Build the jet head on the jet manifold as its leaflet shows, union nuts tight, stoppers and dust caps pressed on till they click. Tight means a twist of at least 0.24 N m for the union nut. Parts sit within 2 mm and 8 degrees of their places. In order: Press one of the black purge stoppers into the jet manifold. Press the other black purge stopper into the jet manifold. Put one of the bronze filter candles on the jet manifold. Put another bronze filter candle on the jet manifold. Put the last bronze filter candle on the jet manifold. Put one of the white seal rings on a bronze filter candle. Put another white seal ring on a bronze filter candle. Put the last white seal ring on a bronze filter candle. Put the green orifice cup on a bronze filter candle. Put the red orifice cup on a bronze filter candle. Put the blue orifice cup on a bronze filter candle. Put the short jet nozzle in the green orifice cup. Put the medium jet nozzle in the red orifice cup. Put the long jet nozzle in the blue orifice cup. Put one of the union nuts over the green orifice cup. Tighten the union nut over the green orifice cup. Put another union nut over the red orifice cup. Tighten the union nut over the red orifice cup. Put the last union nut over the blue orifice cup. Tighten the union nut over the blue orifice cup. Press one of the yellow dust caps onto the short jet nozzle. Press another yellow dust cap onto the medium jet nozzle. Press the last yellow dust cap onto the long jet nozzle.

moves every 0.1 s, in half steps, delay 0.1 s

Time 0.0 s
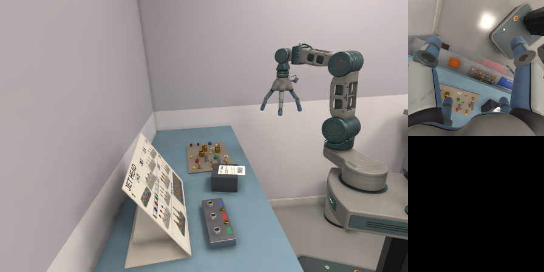C521 R597577541500600500468500405160t500407658i593500658m500593658r407500658e640521484

hold
R500494500
R500480500e500482500
R500466500e500464500
R500462500e501458502
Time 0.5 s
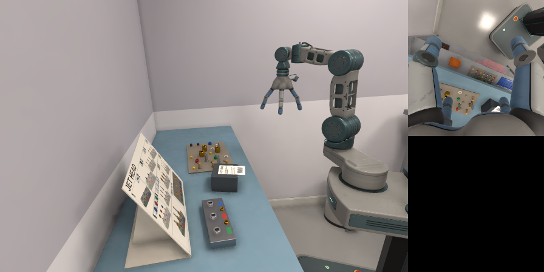C521 R597574541500600500468500405160t500407658i593500658m500593658r407500658e639520484

R500470500e500468500
Re500484500
hold
hold
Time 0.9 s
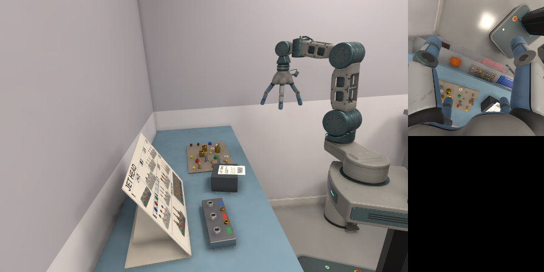C521 R597569541500600500468500405160t500407658i593500658m500593658r407500658e639513484

hold
hold
B501500496
B503500484
B507500466
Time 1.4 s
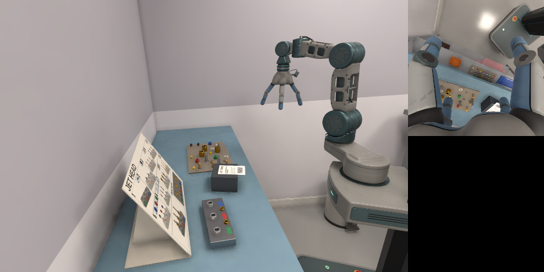C521 R598569541500600500468500405160t500407658i593500658m500593658r407500658e640513484

R501500502 B510500450
B511499439
B512499435
R503500500 B513499436
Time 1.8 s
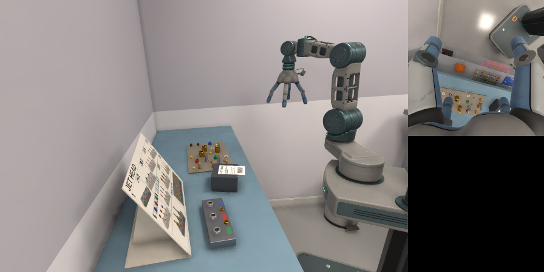C521 R609569550500600500455500411160t500407658i593500658m500593658r407500658e643513488

B512499442
B510499452
B507500467
R499500498 B503500485
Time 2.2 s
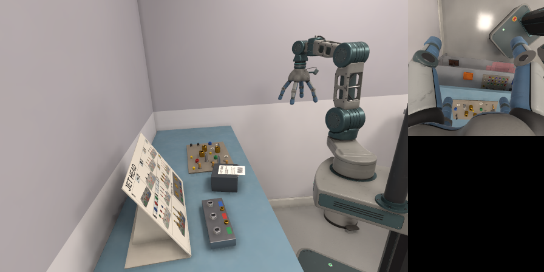C521 R627569560500600500440500420160t500407658i593500658m500593658r407500658e649513492

R496498498 B502500501
B504500515
B508500527
R496500501 B511500538
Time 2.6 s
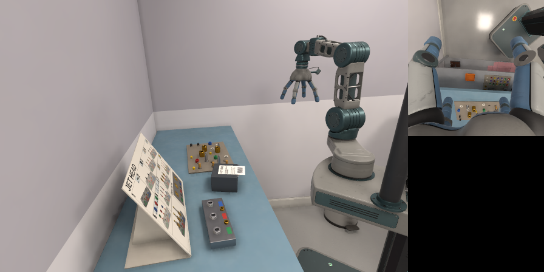C521 R627569561500600500439500421160t500407658i593500658m500593658r407500658e648513493

B514501548
B517501558
R497498500 B520501564
B522501569
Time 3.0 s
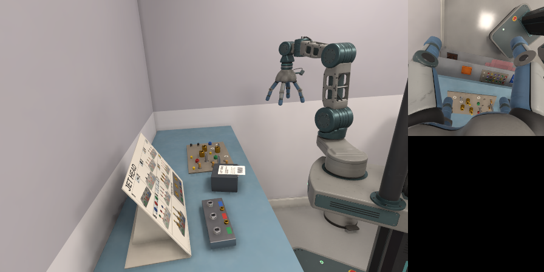C521 R604569559500600500451500413160t500407658i593500658m500593658r407500658e635513496

B523501574
R499500498 B523502576
B523502577
B523502573
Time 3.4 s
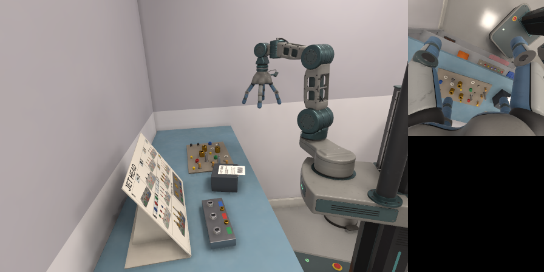C521 R570569551500600500471500404160t500407658i593500658m500593658r407500658e614513496

B522501568
B520501563
B517501557
B515501547
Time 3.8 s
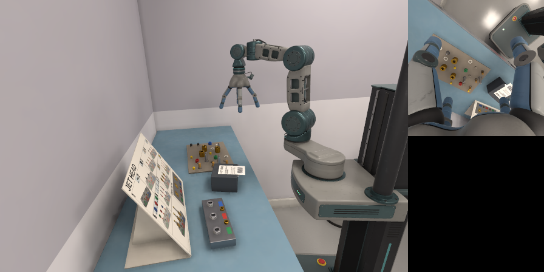C521 R539569537500600500492500400160t500407658i593500658m500593658r407500658e594513492

B512501535
R501500502 B508500524
B504500513
R504500502
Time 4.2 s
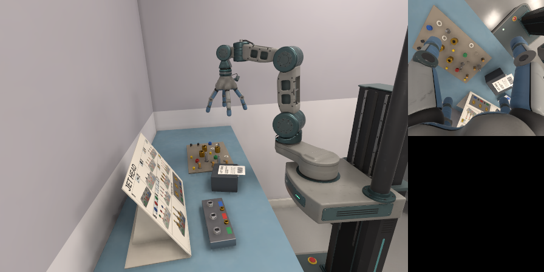C521 R524569526500600500504500400160t500407658i593500658m500593658r407500658e584513488

hold
R501502502
hold
hold
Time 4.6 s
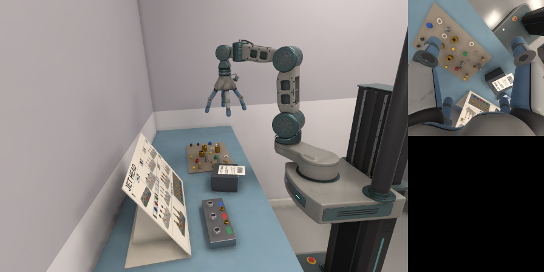C521 R524569525500600500505500400160t500407658i593500658m500593658r407500658e584513488

hold
R489504518500506500500t500512500i488500500m500488500r512500500e494504526
R474510538500514500500e482510550
R460520561500522500500t500511500i489500500m500489500r511500500e464518562
R451526571500526500500t500510499i490500499m500490499r510500499e444522558
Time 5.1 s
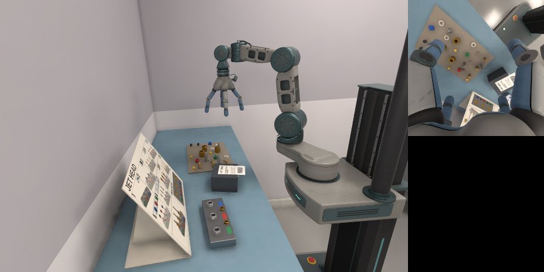C521 R521570529500600500500500400150t500416658i585500658m500585658r415500658e582514493

R444528579501530502500t500511500i489500500m500489500r510500500e430526550
R441526585501532502500t500511500i489500500m500489500r511500500e419528541
R442526586501532502500t500512500i489500500m500489500r511500500e407532530
R441526585501530502500t500511500i489500500m500489500r511500500e403542531
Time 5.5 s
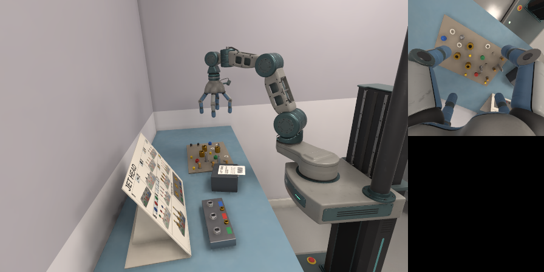C521 R510577545500600499479500402125t500429658i573500658m500573658r427500658e567519503

R440526583501530502500t500511500i489500500m500489500r511500500
R441526582504530505500t500512500i489500500m500489500r511500500
R452534576509526511500t500512500i489500500m500489500r511500500
R461538562515522514500t500512500i488500500m500488500r511500500
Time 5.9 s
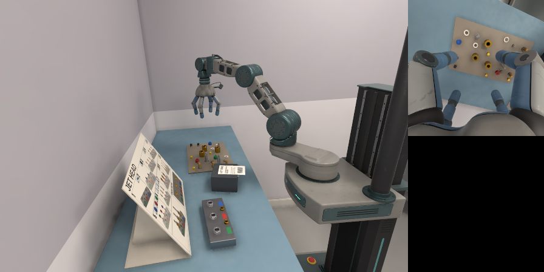C521 R498583562500600500458499409099t500442658i561500658m500561658r439500658e548532512

R468532549516520515500t500512500i488500500m500488500r512500500e494506505
R473528542515516514500t500512500i488500500m500488500r512500500e496500498
R476524531509512511500t500513500i487500500m500487500r513500500e497502500
R487518522507508508500t500513500i487500500m500487500r513500500e498502501
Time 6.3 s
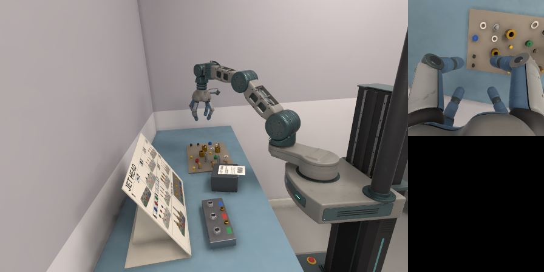C521 R490590574491599509445503417071t500457658i547500658m500547658r452500658e545536516

R493508511t500513500i487500500m500487500r513500500e502498499
Rt500513500i487500500m500487500r513500500e500498497
Rt500506499i487500499m500487499r513500499
R500500500t500503499i495500499m500495499r509500499
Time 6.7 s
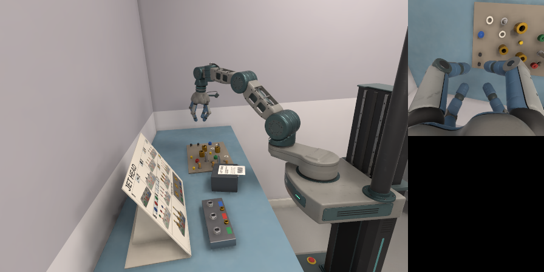C521 R488593577489599512442503419040t500473658i532500658m500532658r467500658e545537516

Rt500508496i489500495m500489495r512500495
Rt500502500i496500500m500496500r504500500
Rt500506498i489500496m500489496r510500496
R500502500t500511494i480500490m500480490r519500490
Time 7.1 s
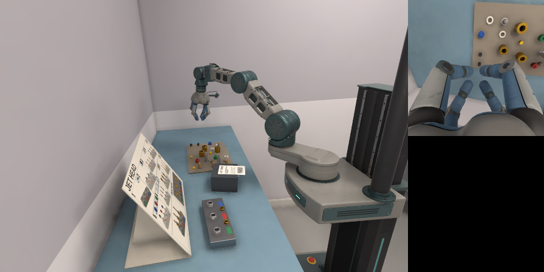C521 R488593577488599512442503419022t500481655i522500655m500522655r479500655e545537516

R496518501t500499500i500500501m500500501r500500501
R490538503499500498500t500503499i495500498m500495498r506500498
R484558503496500495500t500493504i507500504m500507504r493500504
R483570504496500495500t500502499i496500498m500496498r504500498
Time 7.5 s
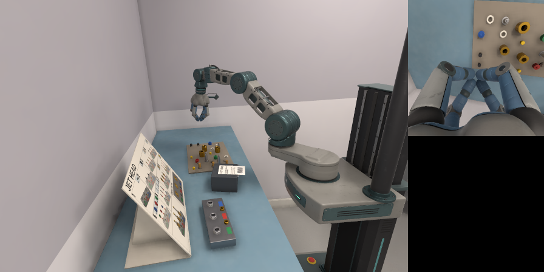C521 R487597577489599512442503419012t500483654i514500654m500514654r486500654e544538517

R485574505495500497500t500495503i508500504m500508504r491500504
R490574503493500495500
R491574505495500494500
R491576502496500495500t500498501
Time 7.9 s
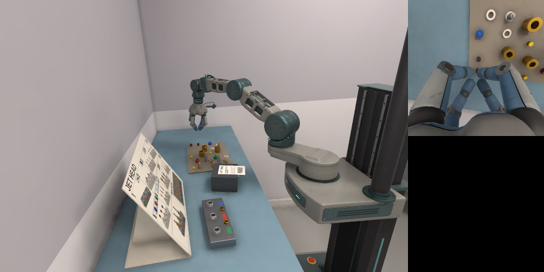C521 R485612578492599508442502419018t500481656i518500656m500518656r482500656e539547520

R493574501496500495500
R496568501495500497500
R497556500
R500542500499500498500
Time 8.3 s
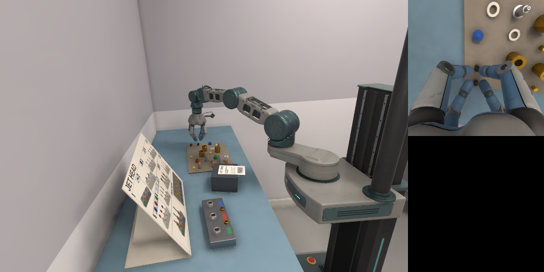C521 R483628578496600504442501418023t500479657i521500657m500521657r479500657e535558523

R500528500
R498522501
R498512501
hold
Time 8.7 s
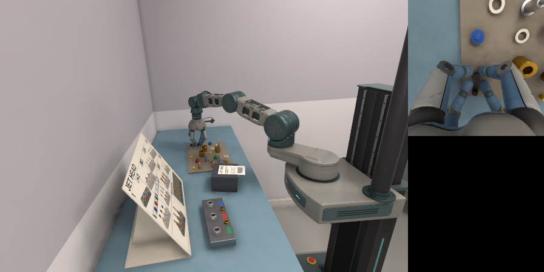C521 R483635578497600503442501418023t500479657i521500657m500521657r479500657e534561524

hold
Rt500505500i496500500m500496500r504500500
hold
Rt500505500i496500500m500496500r504500500
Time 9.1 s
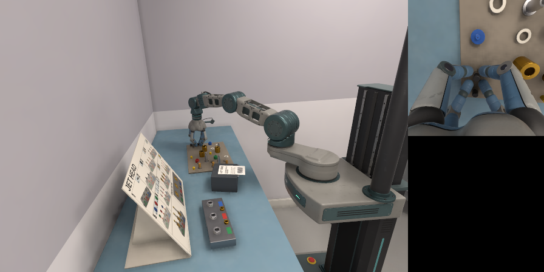C521 R483635578497600503442501418020t500481658i520500657m500520657r480500657e534562524

Rt500505500i496500500m500495500r504500500
Rt500505500i496500500r504500500
Rt500505500i496500500m500495500r504500500
Rt500500499i501500500m500501500r504500500
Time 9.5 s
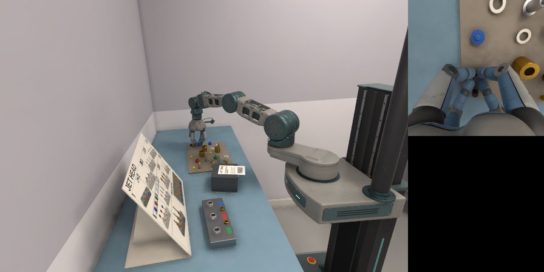C521 R483635578497600503442501418011t500486658i516500658m500516658r485500657e534561524

Rt500499499m500500499r505500500
Rt500504498i496500498m500496498r502500499
Rt500509497i489500495m500490495r506500496
Rt500510496i486500493m500487494r508500494
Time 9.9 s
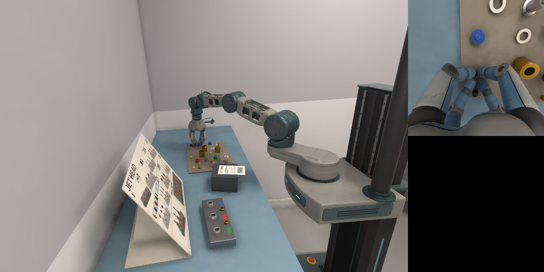C521 R483635578497600503442501418010t500486658i517500658m500516657r487500658e534561524

Ri487500494r509500494
R500494500r509500495
R500482500
R500464497t500509496m500488494
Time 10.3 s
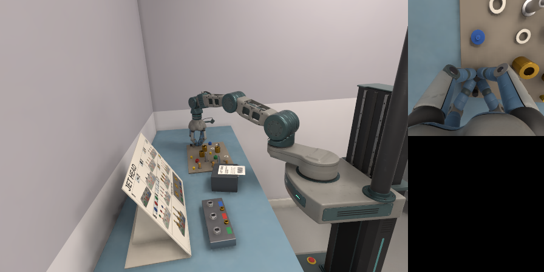C521 R483635578497600503442501418008t500487658i515500657m500515657r487500656e534561524

R500446494501500502500i487500494m501487494r509500495
R503432479500500500500r510500495
R508424454496500495500m501487494
R508430427492500494500t500510495i486500493m501486493r511500495
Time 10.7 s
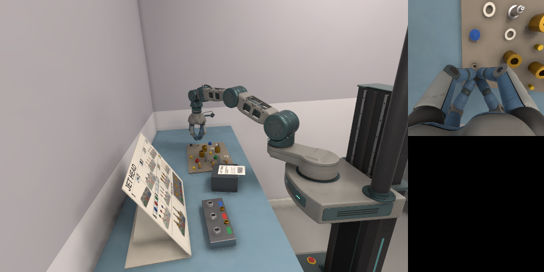C521 R484623575497600503442501418008t500487658i515500657m500515657r487500656e535555522

R513446407t500511494i484500492m501484492r512500494
R516462396497502497500i484500491m501484492r513500493e533406437
R519476387m501484492
R519486387m501484491
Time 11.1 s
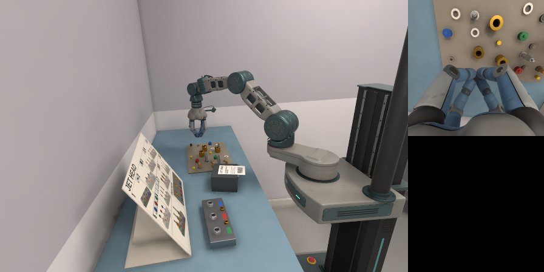C521 R486612555499600501442500419008t500487658i515500657m500514658r487500657e540536511

R516494384
R518496382
R519498384500500500500
R517500385
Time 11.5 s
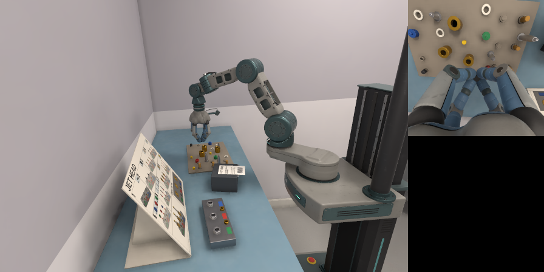C521 R490611531499600501441500419008t500487658i515500657m500514657r487500657e548523496

R516500384
R516500384
R517500385499502498500
R517500385
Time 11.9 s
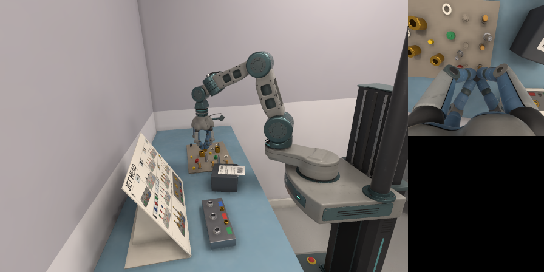C521 R494611506499600502441501419008t500487658i515500657m500514657r487500657e555516482

R515500385
R515500385
R517500385
R517498385
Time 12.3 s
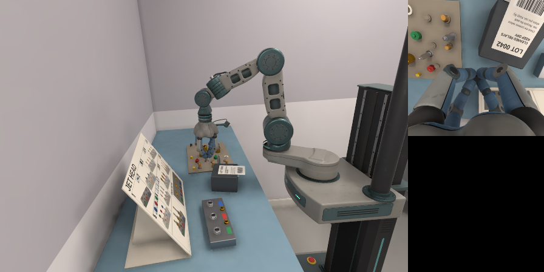C521 R498611482499600502441501420008t500487658i515500657m500514657r487500657e561513471

R517498385500502500500
R516500386
R516500386
R517500385
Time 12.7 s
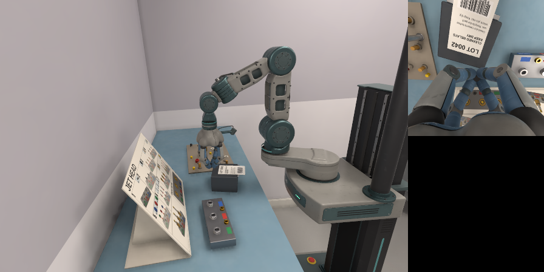C521 R501611458498600502440501420008t500487658i514500657m500514657r487500657e566513462

R517500385
R517500385
R517502385
R516502386498500501500
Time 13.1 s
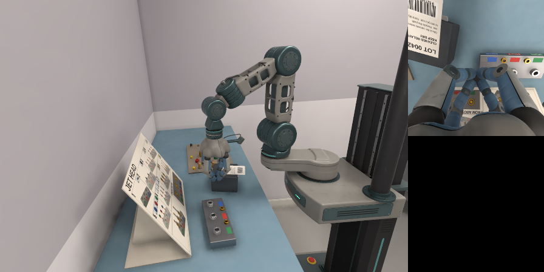C521 R505611433499600502440501420008t500487658i514500657m500515658r487500657e567513454

R516504386m501484491
R515506398m501484491
R511506424500500500500m501484491
R507508447m501484491
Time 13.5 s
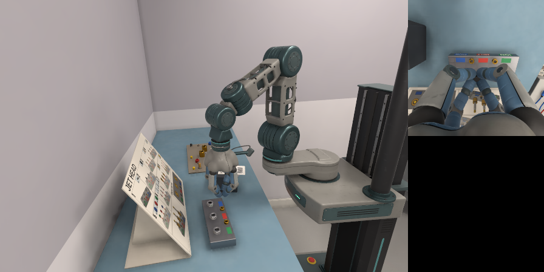C521 R509612411498600502440501420008t500488658i514500657m500515658r487500657e564513445

R506510458t500508496i489500494m501488494r509500495
R506512464m501488494r508500496
R503508476m501488494
R501504489i489500495m501488494
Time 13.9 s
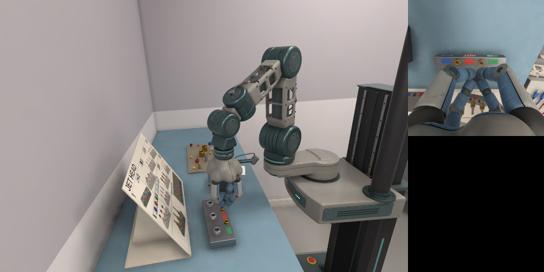C521 R510614402498600503440501420008t500487658i515500657m500515658r487500657e561513439

R500502497m501488494
Rm501488494
Rm501488493
Rm501488494
Rm501488494
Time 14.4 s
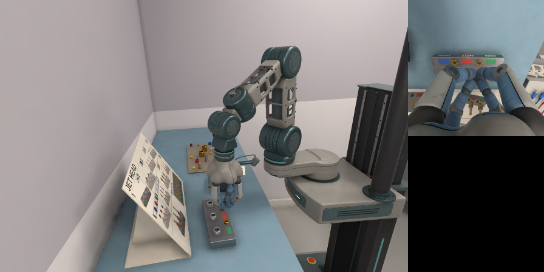C521 R510615401498600502440500420008t500487658i515500658m500515658r487500657e561513438

Rm501488494
R500502500500502500500m501487494
R503518497m501487494
R503538495500500500500m501487494
R502548493m501487493
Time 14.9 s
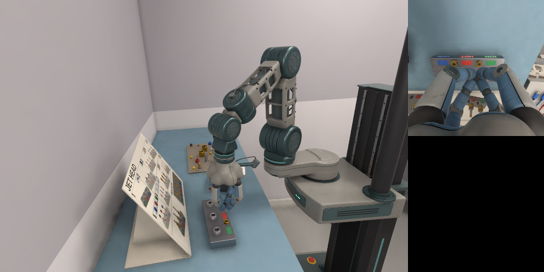C521 R510617401498600502439501421008t500487658i515500658m500515658r487500657e560513437

R502546496t500509496i487500494m501486493r510500495
R502536499t500510495i486500492m501484492r512500494
R501524502t500511495i484501492m501483491r513501493
R501512502t500508496i488501494m501487493r509501495
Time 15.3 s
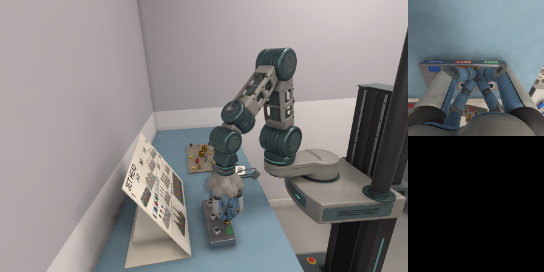C521 R511626400498600502439501421008t500487658i514500657m500515658r487500657e555514433

Ri489501494m501488493
Rm501488494r509501496
Rm501487494
Rm501487494
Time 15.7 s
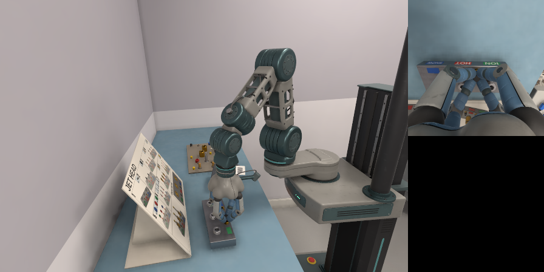C521 R511627400498600502439500421008t500487658i514500657m500515658r487500657e555514432

R500500500i489501494m501487493r509501495
R499502498i489501494m501487493r509501495
R499506498i489501494m501487493r509501495
R500508500i489501494m501487493
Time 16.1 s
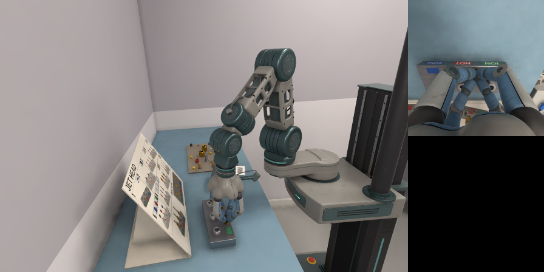C521 R511627400498600502439500421008t500487658i515500657m500515658r487500657e554514432

R500506500i489501494m501487493
R500506500i488501494m501487493r510501495
R500508500t500509495i487501493m501485492r511501494
Rt500511494i485501492m501484491r512501493
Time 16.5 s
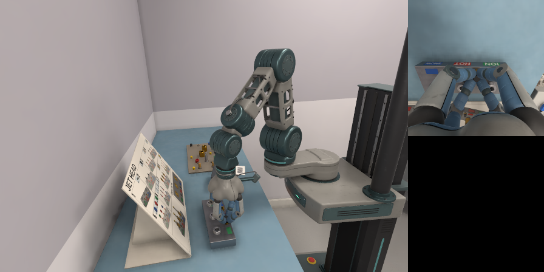C521 R511628400498600502439500421008t500487658i514500657m500514657r487500657e554514431

Ri485501492m501484491r513501493
Ri485501492m501484491r513501493
Ri485501492m501484492r513501494
Ri485501492m501484492r513501494
